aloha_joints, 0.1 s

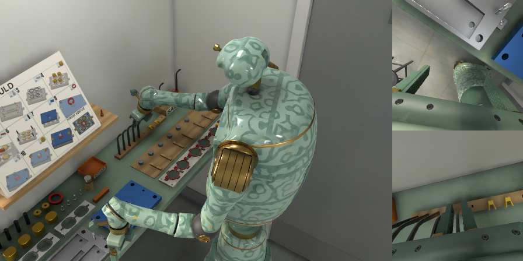R joints 31 22 -16 64 39 -78 47, 569 -374 918, 40 -14 -91, -33 -94 0, 17. L joints 10 -5 9 97 41 -131 38, 387 263 910, 0 0 -100, 0 -100 0, 110. Torso joints 498. Base. Camera -93 1138 2321, 18 -73 -66, -97 -26 1
[0.174, -0.093, 0.159, 1.692, 0.720, -2.295, 0.664, 1.00, 0.537, 0.385, -0.280, 1.118, 0.673, -1.360, 0.827, 0.16, 0.498, 0.000, 0.000, 0.000]

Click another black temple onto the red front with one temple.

[0.174, -0.093, 0.159, 1.692, 0.721, -2.295, 0.664, 1.00, 0.536, 0.385, -0.281, 1.118, 0.672, -1.358, 0.826, 0.16, 0.498, 0.000, 0.000, 0.000]
